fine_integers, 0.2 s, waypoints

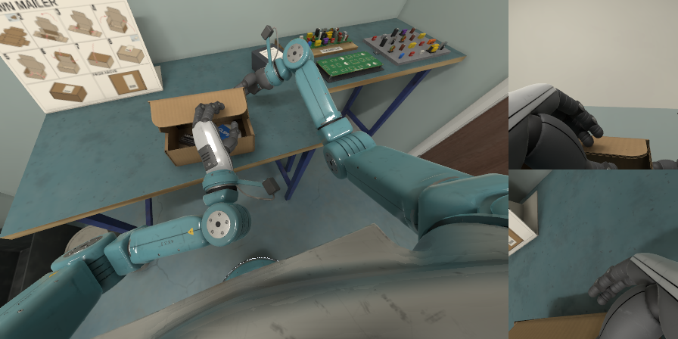R 647 -99 880, -15 96 -22, 71 -5 -71, 68, tips 14 5 124, 21 89 126, 4 89 125. L 478 -58 954, 83 -49 -26, -51 -48 -71, 32, tips 15 -23 125, 21 -70 126, 4 -70 125. Base. Camera 187 -22 1219, 48 -17 -86, -33 -94 0
64710,-9866,88017,-16236,-8025,-4351,6820,1417,546,12444,2096,8856,12580,426,8875,12518,47752,-5826,95405,-18318,14913,-17820,3210,1549,-2322,12483,2106,-7036,12554,403,-7029,12546,0,0,0

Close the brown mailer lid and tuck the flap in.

64247,-10016,87917,-16276,-7957,-4413,6723,1205,715,12436,2091,8876,12579,430,8881,12513,47747,-5842,94622,-18270,14928,-18013,3212,1547,-2271,12482,2073,-7110,12547,396,-7006,12532,2,2,1
